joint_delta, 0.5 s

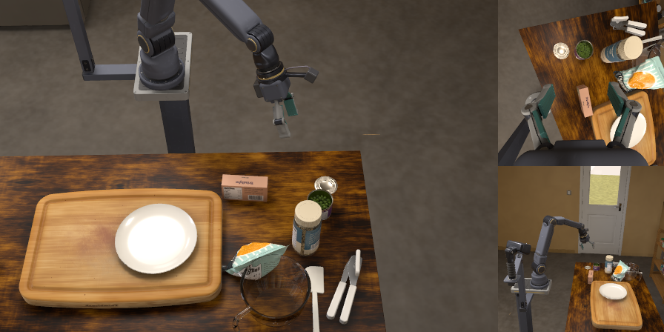R joints -39 13 8 100 -3 42 -30, 445 345 244, 30 30 -90, 94 -24 23, 84. Camera 1501 261 1430, -62 -1 -79, 1 100 -2

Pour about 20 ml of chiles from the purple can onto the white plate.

R471614459497516337677500
